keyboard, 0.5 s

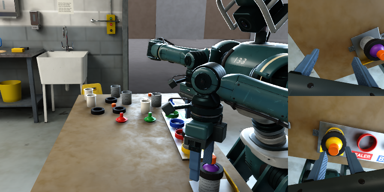R 180 351 896, 1 100 0, -48 0 88, 39. L 137 332 537, 0 100 0, 54 0 84, 73. Base. Camera 490, 0 29 96, 100 -1 0

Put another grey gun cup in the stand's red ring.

R> a24 r13 w98 q3 L> a6 r6 w115 i1 e11 j1
